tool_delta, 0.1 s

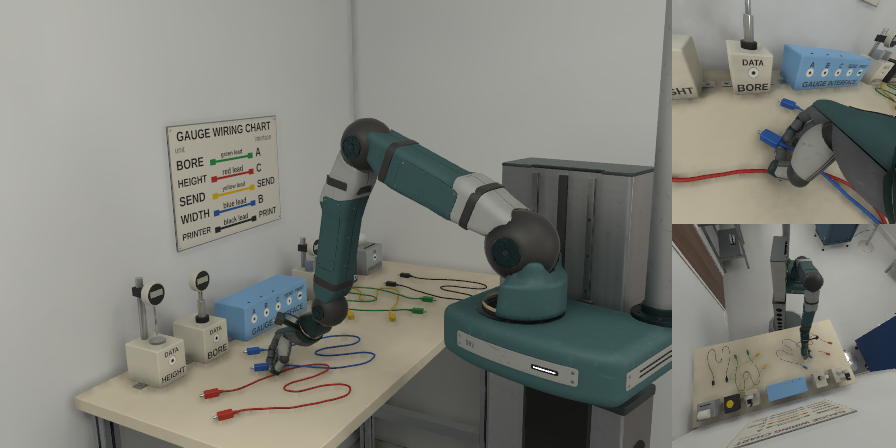R -169 630 1354, -48 87 -13, -26 0 97, 5, tips 18 32 106, 18 60 108, 6 43 74. Base. Camera 626, -1 22 98, 100 3 0

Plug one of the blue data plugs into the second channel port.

R499500501500500500496t499502500i500495500m500500500
